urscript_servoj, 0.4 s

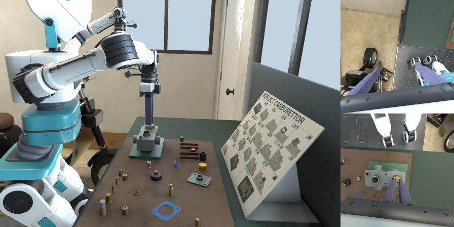R joints 114 28 -106 103 -70 81 -89, 428 -92 119, 0 0 -100, 35 94 0, 11. L joints 169 66 -136 98 -59 115 -153, 336 414 318, 0 0 -100, 0 -100 0, 128. Torso joints 299. Base. Camera 293 -1062 455, 21 93 -29, 98 -22 2
servoj([1.9974, 0.4805, -1.8545, 1.7937, -1.2186, 1.4154, -1.5469]) # right
rq_move(232) # right
servoj([2.9551, 1.1471, -2.3773, 1.7063, -1.0286, 2.0117, -2.6764]) # left
rq_move(0) # left
set_torso([0.299])
set_base([0.000, 0.000, 0.0000])

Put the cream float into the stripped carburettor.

servoj([1.9685, 0.4797, -1.8709, 1.8053, -1.2506, 1.3873, -1.5349]) # right
rq_move(238) # right
set_base([0.000, 0.000, 0.0002])
